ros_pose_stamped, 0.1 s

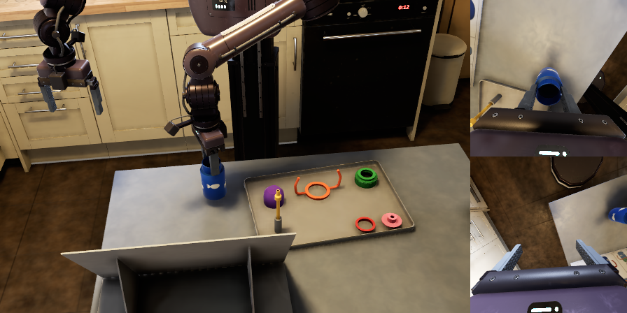R 521 -331 281, 0 0 -100, 0 100 0, 110. L 509 -12 125, 0 1 -100, -84 -54 0, 47. Base. Camera 1483 273 974, -75 -17 -63, -18 98 -5
right_pose: {position: {x: 0.5207, y: -0.3313, z: 0.2814}, orientation: {x: 0.000, y: -1.000, z: -0.001, w: 0.001}}
right_gripper: {position: 0.1100}
left_pose: {position: {x: 0.5086, y: -0.0124, z: 0.1245}, orientation: {x: -0.878, y: 0.480, z: 0.002, w: 0.003}}
left_gripper: {position: 0.0466}
base: {forward: 0.0000, left: 0.0000, turn_left: 0.000}

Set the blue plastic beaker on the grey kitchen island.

right_pose: {position: {x: 0.5207, y: -0.3312, z: 0.2815}, orientation: {x: 0.000, y: -1.000, z: 0.000, w: 0.001}}
left_pose: {position: {x: 0.5083, y: -0.0119, z: 0.1057}, orientation: {x: -0.878, y: 0.479, z: 0.001, w: 0.003}}
left_gripper: {position: 0.0367}
base: {forward: -0.0001, left: 0.0000, turn_left: 0.000}
